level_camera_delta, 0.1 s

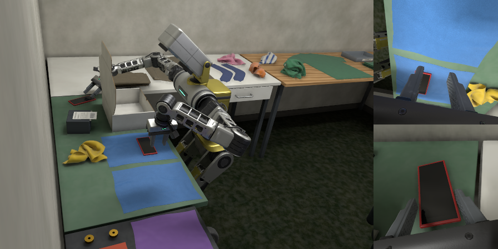R -499 861 1741, -57 57 -59, -72 0 69, 64. L -35 712 1062, -10 97 24, -93 0 -37, 40. Base. Camera 895, 6 50 86, 99 -11 0

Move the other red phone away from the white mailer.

R495501493500500500517 L500500500
